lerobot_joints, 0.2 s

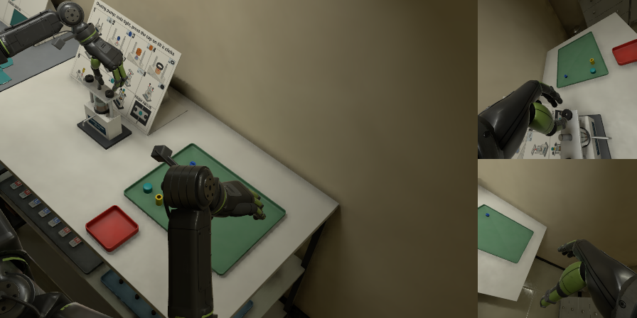R joints 102 64 -50 107 -95 110 -141, 418 -325 1227, 0 0 -100, 100 0 0, 96, tips 15 -12 123, 21 106 124, 4 106 125, -13 107 122, -28 104 102. L joints 84 57 -66 68 107 -81 -48, 556 355 1032, 0 0 -100, -53 85 0, 30, tips 15 -24 125, 24 -69 126, 7 -69 125, -10 -41 66, -22 -39 59. Torso joints 405. Base. Camera 9 -709 2017, 50 46 -74, 75 -65 11
{"right_j1.pos": 102.3, "right_j2.pos": 63.9, "right_j3.pos": -50.1, "right_j4.pos": 107.3, "right_j5.pos": -95.4, "right_j6.pos": 109.6, "right_j7.pos": -141.2, "right_grip.pos": 100, "right_thumb_x.pos": 15.0, "right_thumb_y.pos": -12.0, "right_thumb_z.pos": 123.1, "right_index_x.pos": 21.1, "right_index_y.pos": 105.6, "right_index_z.pos": 124.2, "right_middle_x.pos": 4.0, "right_middle_y.pos": 106.3, "right_middle_z.pos": 125.3, "right_ring_x.pos": -12.5, "right_ring_y.pos": 106.7, "right_ring_z.pos": 121.6, "right_little_x.pos": -28.1, "right_little_y.pos": 104.4, "right_little_z.pos": 102.2, "left_j1.pos": 83.9, "left_j2.pos": 56.8, "left_j3.pos": -66.2, "left_j4.pos": 67.5, "left_j5.pos": 107.2, "left_j6.pos": -80.9, "left_j7.pos": -48.0, "left_grip.pos": 31, "left_thumb_x.pos": 15.2, "left_thumb_y.pos": -24.1, "left_thumb_z.pos": 124.5, "left_index_x.pos": 23.6, "left_index_y.pos": -69.5, "left_index_z.pos": 125.5, "left_middle_x.pos": 6.7, "left_middle_y.pos": -69.1, "left_middle_z.pos": 124.9, "left_ring_x.pos": -10.0, "left_ring_y.pos": -40.5, "left_ring_z.pos": 65.6, "left_little_x.pos": -21.6, "left_little_y.pos": -39.4, "left_little_z.pos": 59.4, "t1.pos": 405.5, "forward.pos": 0.0, "left.pos": 0.0, "turn_left.pos": 0.0}

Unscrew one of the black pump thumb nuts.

{"right_j1.pos": 102.3, "right_j2.pos": 63.8, "right_j3.pos": -50.1, "right_j4.pos": 107.3, "right_j5.pos": -95.4, "right_j6.pos": 109.6, "right_j7.pos": -141.2, "right_grip.pos": 100, "right_thumb_x.pos": 14.9, "right_thumb_y.pos": -12.0, "right_thumb_z.pos": 123.1, "right_index_x.pos": 21.1, "right_index_y.pos": 105.6, "right_index_z.pos": 124.2, "right_middle_x.pos": 3.9, "right_middle_y.pos": 106.3, "right_middle_z.pos": 125.3, "right_ring_x.pos": -12.6, "right_ring_y.pos": 106.7, "right_ring_z.pos": 121.6, "right_little_x.pos": -28.2, "right_little_y.pos": 104.3, "right_little_z.pos": 102.2, "left_j1.pos": 80.0, "left_j2.pos": 57.5, "left_j3.pos": -65.9, "left_j4.pos": 68.7, "left_j5.pos": 107.1, "left_j6.pos": -77.7, "left_j7.pos": -49.4, "left_grip.pos": 31, "left_thumb_x.pos": 15.1, "left_thumb_y.pos": -24.2, "left_thumb_z.pos": 124.5, "left_index_x.pos": 23.6, "left_index_y.pos": -69.4, "left_index_z.pos": 125.6, "left_middle_x.pos": 6.7, "left_middle_y.pos": -69.0, "left_middle_z.pos": 124.9, "left_ring_x.pos": -10.1, "left_ring_y.pos": -40.5, "left_ring_z.pos": 65.6, "left_little_x.pos": -21.3, "left_little_y.pos": -39.4, "left_little_z.pos": 59.1, "t1.pos": 405.5, "forward.pos": -0.2, "left.pos": 0.2, "turn_left.pos": 0.0}
